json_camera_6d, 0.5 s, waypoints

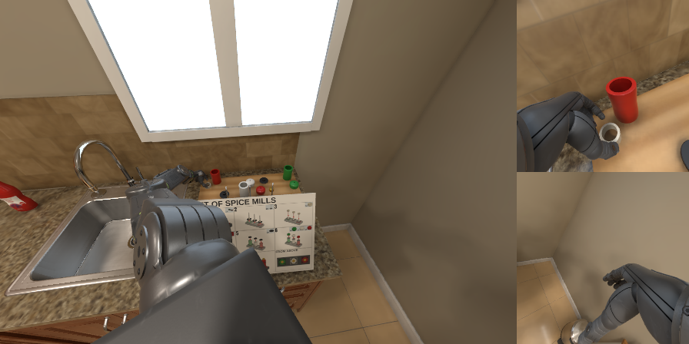R 426 145 56, 0 75 67, 85 -35 40, 81, tips 13 -10 103, 18 89 104, 3 90 105, -11 90 102, -24 88 86. L -280 57 930, 38 64 66, 17 66 -73, 27, tips 12 -12 104, 13 -67 105, 5 -37 62, -8 -34 55, -18 -33 50. Base. Head 58 42. Camera 1618, 0 -75 -67
{"right": {"position": [0.426, 0.145, 0.056], "rotation": [-0.530, -0.565, 0.633, 0.848, -0.352, 0.396], "gripper": 0.081, "thumb": [0.013, -0.010, 0.103], "index": [0.018, 0.089, 0.104], "middle": [0.003, 0.090, 0.105], "ring": [-0.011, 0.090, 0.102], "little": [-0.024, 0.088, 0.086]}, "left": {"position": [-0.280, 0.057, 0.930], "rotation": [0.909, -0.392, -0.144, 0.168, 0.659, -0.733], "gripper": 0.027, "thumb": [0.012, -0.012, 0.104], "index": [0.013, -0.067, 0.105], "middle": [0.005, -0.037, 0.062], "ring": [-0.008, -0.034, 0.055], "little": [-0.018, -0.033, 0.050]}, "base": [0.000, 0.000, 0.000], "head": [1.014, 0.727]}

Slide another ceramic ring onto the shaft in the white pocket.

{"right": {"position": [0.427, 0.145, 0.056], "rotation": [-0.530, -0.566, 0.632, 0.848, -0.352, 0.396], "gripper": 0.081, "thumb": [0.013, -0.010, 0.103], "index": [0.018, 0.089, 0.104], "middle": [0.003, 0.090, 0.105], "ring": [-0.011, 0.090, 0.102], "little": [-0.024, 0.088, 0.086]}, "left": {"position": [-0.279, 0.070, 0.940], "rotation": [0.906, -0.398, -0.146, 0.168, 0.652, -0.740], "gripper": 0.027, "thumb": [0.012, -0.012, 0.104], "index": [0.013, -0.067, 0.105], "middle": [0.005, -0.037, 0.062], "ring": [-0.008, -0.034, 0.055], "little": [-0.017, -0.032, 0.050]}, "base": [0.000, 0.000, 0.000], "head": [1.013, 0.727]}
